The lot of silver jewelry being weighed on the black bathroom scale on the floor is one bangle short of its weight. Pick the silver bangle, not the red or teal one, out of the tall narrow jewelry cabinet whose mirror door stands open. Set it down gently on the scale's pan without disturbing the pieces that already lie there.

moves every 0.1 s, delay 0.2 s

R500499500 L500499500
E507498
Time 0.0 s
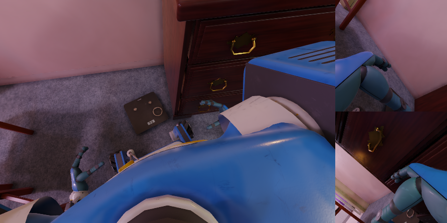C569 R540649303401497487487497599096t515488623i521606624m504606625e610590240 L417662259555503583582483446096t515512623i521394624m504394625e438601156 E475569

E524494
E549488
E577482
E604475
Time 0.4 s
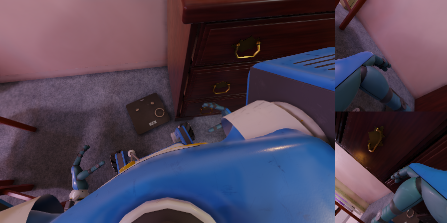C567 R546649298400496495495497600096t515488623i521606624m504606625e610590229 L419662265562503578577483439096t515512623i521394624m504394625e431601161 E480567

E629469
E648464
E661461
E669460
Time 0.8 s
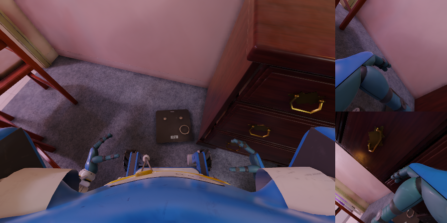C560 R572651264411496545545497589096t515488623i521606624m504606625e594592173 L445665297593503538538483409096t515512623i521394624m504394625e404603200 E509560

E669460
E663461
E650464
E632468
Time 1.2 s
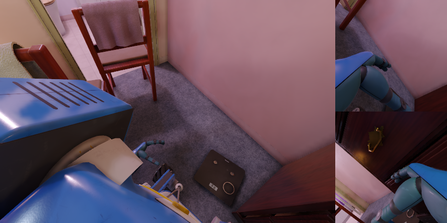C550 R575655204464496593593497536096t515488623i521606624m504606625e530596121 L503668313594503466467483407096t515512623i521394624m504394625e408607268 E551550

E609474
E581480
E551488
hold
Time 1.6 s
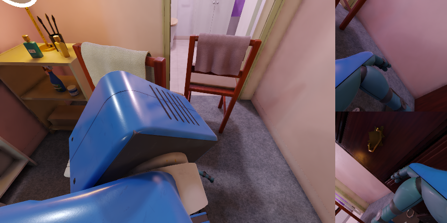C543 R553657167514496599599497486096t515488623i521606624m504606625e473599117 L544671298565503424426483435096t515512623i521394624m504394625e439610306 E581543

hold
hold
hold
hold
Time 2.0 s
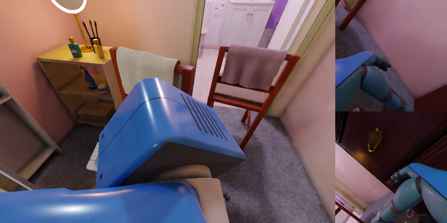C542 R547658162523496597597497477096t515488623i521606624m504606625e463599120 L550672293558503419420483442096t515512623i521394624m504394625e447610311 E586542

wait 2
Rm500497500
Ri498500500m500480497
Ri496500500m500453483
Ri495500500m502445460
Rm502463455
Ri498500500m502486469
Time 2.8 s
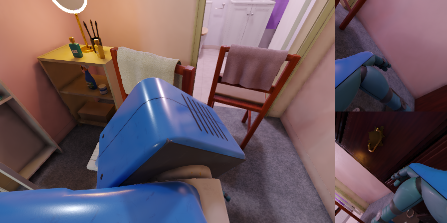C542 R547658162523496597597497477084t515488623i518605624m504569615e463599120 L550672293558503419420483442096t515512623i521394624m504394625e447610311 E586542

hold
Rm500499496
Rt500502501i500498501
R500498503498500499500t500512501i500489501m500500499 L500497499
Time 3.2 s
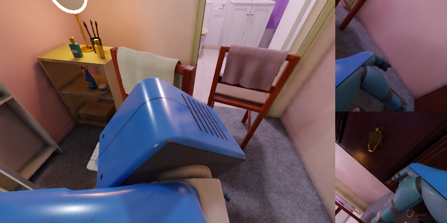C542 R547658162523496597597497477072t515488623i516605624m506544575e463599120 L550672293558503419420483442096t515512623i521394624m504394625e447610311 E586542

R501496507496501497500i500489501 L501494496501499499500
R501495510494501496500t500512501i500487497 L501492495502498499500
R501494512492501495500t500507499i500487488 L501491494502498499500
R501493515491501494500t500504497i500486483 L501490494501498499500
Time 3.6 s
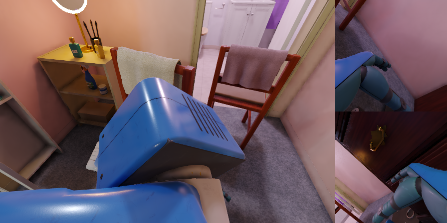C542 R547657164524500597597494476055t515499626i516594625m506543574e461599121 L551670292559503419420484441096t515512623i521394624m504394625e445610309 E586542

R501492517490502493500t500506493i501490487 L501490493501497499500
R501491519488502492500t500511485i501490494 L501489493502497499500
R501490521487502491500t500510485i501490499 L502488492502498499500
R501490522487502490500t501510489i501494500 L502487491502497498500
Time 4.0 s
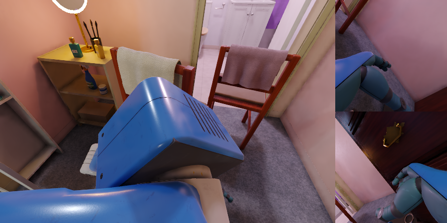C542 R548655171526511596595481476037t516508620i516576608m506544574e457598124 L551666290562505422423487438096t515512623i521394624m504394625e442609306 E586542

R501490522487502491500t501509495i501495500 L502486491503497498500
R501490522486501491500t501510498 L501485490503497498500
R501490522486501491500t500502499i500496499 L502485489503497498500
R502490522487502491500t500497500i500499500 L502484488503497499500
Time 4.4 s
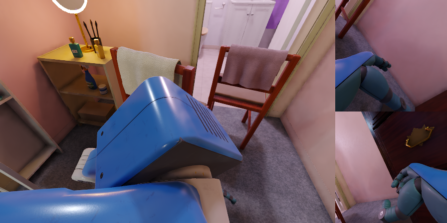C542 R548651180532526591591463479019t516521607i517567608m506544574e451598130 L552661286565506424425491435096t515512623i521394624m504394625e439607300 E586542

R502491522487502491500t501502500 L503482487503497499500
R504491521487502490500 L503482486502498498500
R506492520487502490500e492505520 L503482485502499498500
R509493518487502491500t500504499i501496498e495506518 L503483485502499499500
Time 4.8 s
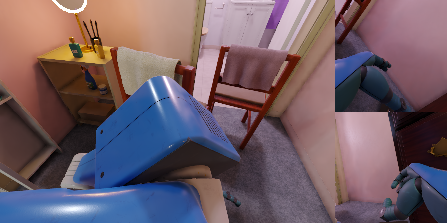C542 R549648190538539584584447486016t517524607i518566608m506543574e447598137 L553654281569508428428495431096t515512623i521394624m504394625e435605294 E586542

R512493516486502491500t499500500i500501500e498507515 L503484486502499500500
R514494515486502491500t500501500i500501500e501508513 L503484486502500500500
R514494515487502491500e502509513 L503485486502501499500
R514494515487502491500e503510513 L503487487502501499500
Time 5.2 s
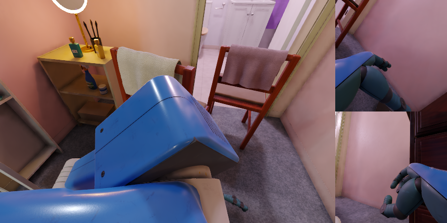C542 R554646197547549573575434496012t517527606i518565607m506543574e446601144 L555647274570510429429498430096t515512623i521394624m504394625e433603289 E586542

R514495514486502491500e503510513 L503488488
R514495514486502491500e504510513 L502488489501501500500
R514495515487501491500e505510513 L502489490501501500500
R513495514488501491500 L502490490501501500500
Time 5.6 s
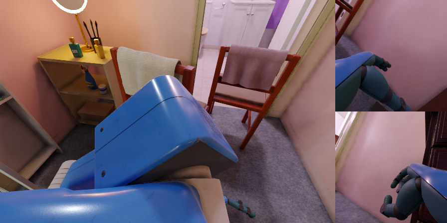C542 R560644203557555561565424508012t517528606i518566608m506543574e447606150 L556641269569511428428501431096t515512623i521394624m504394625e432602288 E586542

R512495513489502492500 L502491491501500500500
R511496512490502493500 L502492492501500500500
R509497510491501494500 L502492493501501500500
R508497508493501495500 L502492493501501500500
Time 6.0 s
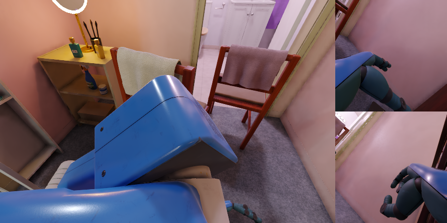C542 R566643208565557549555419521012t517528606i518566608m506543574e449610156 L557638265569512428428502431096t515512623i521394624m504394625e432602286 E586542

R507497507494501496500 L502492493
R504498504496500498500 L501495496
R502499502498500499500
hold
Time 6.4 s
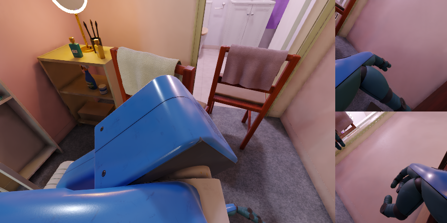C542 R570642211570557542550418529012t517528606i518566608m506543574e451612158 L557635262568513428427503432096t515512623i521394624m504394625e431602286 E586542

R500499500 L500499500
hold
hold
B498500501
B488498508
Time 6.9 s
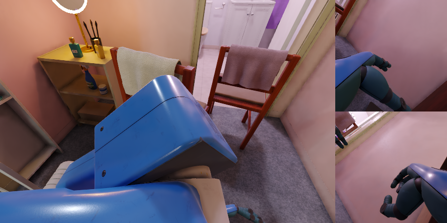C542 R570642212570557542549418529012t517528606i518566608m506543574e451612159 L557635262568513428427503432096t515512623i521394624m504394625e431602286 E586542

B473495519
L499498499 B459492528
B452491533
L500498499501500500500 B453491533
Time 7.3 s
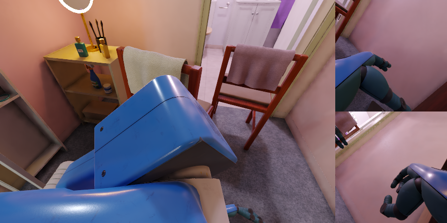C542 R570642211570558542549418530012t517528606i518566608m506543574e449612157 L557635261568513428427502432096t515512623i521394624m504394625e428602285 E586542

B461493527
L501500500 B475496518
B491499508
B500500505
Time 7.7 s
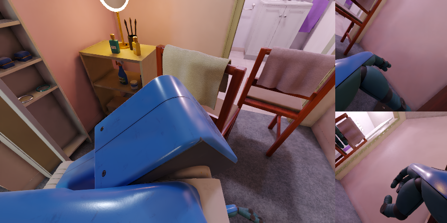C542 R570642212571557542549418529012t517528606i518566608m506543574e451612159 L558634262568513428427503432096t515512623i521394624m504394625e431602286 E586542

B501500508
B500500514
B500500520
B500500525
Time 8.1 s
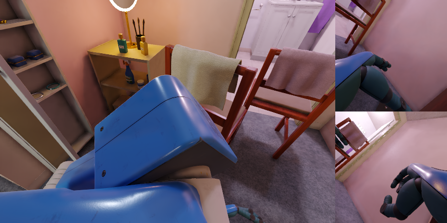C542 R570642212570557542549418529012t517528606i518566608m506543574e451612158 L557635262568513428427503432096t515512623i521394624m504394625e431602286 E586542

B500500530
B500500536
B500500541
B500500547
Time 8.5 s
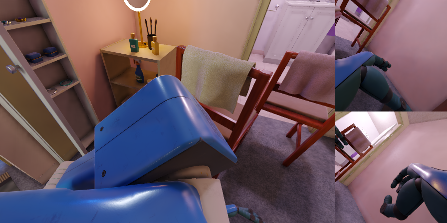C542 R570642212570557542549418529012t517528606i518566608m506543574e452612158 L558635262568513428427503432096t515512623i521394624m504394625e430602285 E586542

B500500551
B500500555
B500500559
B500500563
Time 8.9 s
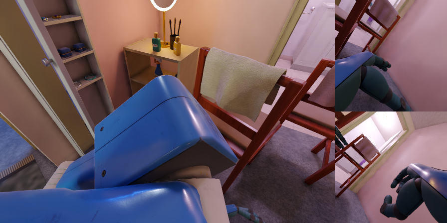C542 R570642212570557542549418529012t517528606i518566608m506543574e452612158 L557635262568513428427503432096t515512623i521394624m504394625e430602285 E586542

B500500567
B500500570
B500500573
B500501576
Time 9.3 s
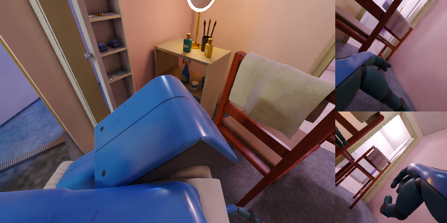C542 R570642212570557542549418529012t517528606i518566608m506543574e453612158 L557635262568513428427503432096t515512623i521394624m504394625e430602285 E586542

B500501579
B500500581
B500500582
B500500583
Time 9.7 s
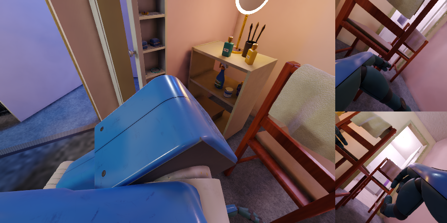C542 R570642211570557542549418530012t517528606i518566608m506543574e453612157 L557635261568513428427503432096t515512623i521394624m504394625e429602284 E586542

B500500584
B500500585
B500500585
B500500585
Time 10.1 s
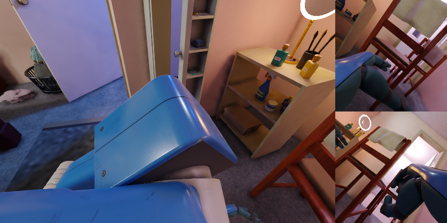C542 R570642211570557542549418529012t517528606i518566608m506543574e453612157 L557635262568513428427503432096t515512623i521394624m504394625e429602285 E586542

B500500584
B500500582
B500501583
B500501581
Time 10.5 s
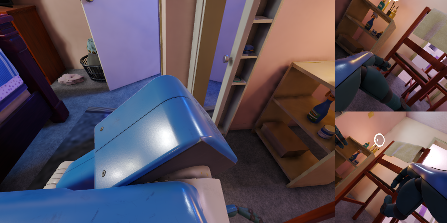C542 R570642212570557542549418529012t517528606i518566608m506543574e453612158 L557635262568513428427503432096t515512623i521394624m504394625e429602285 E586542

B499500579
B499500575
B500500573
B500500571
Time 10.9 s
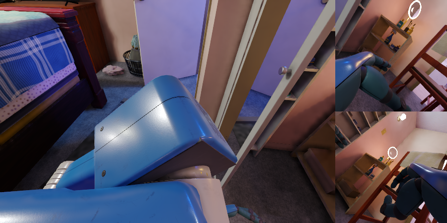C542 R570642211570557542549418529012t517528606i518566608m506543574e453612158 L557635262568513428427503432096t515512623i521394624m504394625e430602285 E586542

B500500567
B500500563
B500500559
B500500554
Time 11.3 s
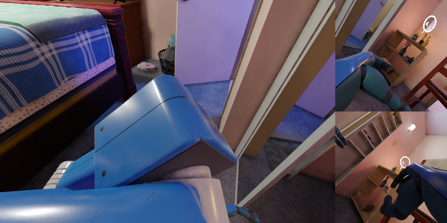C542 R570642212571557542549418529012t517528606i518566608m506543574e453612158 L558634262568513428427503432096t515512623i521394624m504394625e430602285 E586542

B500500550
B500500546
B500500542
B500500537
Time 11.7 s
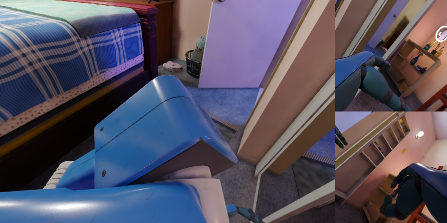C542 R570642212570557542549418529012t517528606i518566608m506543574e452612158 L557635262568513428427503432096t515512623i521394624m504394625e430602285 E586542

B500500531
B500500525
B500500520
B500500516
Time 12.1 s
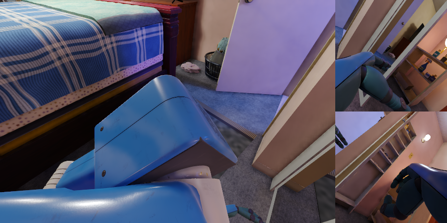C542 R570642211570557542549418529012t517528606i518566608m506543574e451612158 L557635262568513428427503432096t515512623i521394624m504394625e431602286 E586542

B500500510
B500500505
B505497509
B514492522
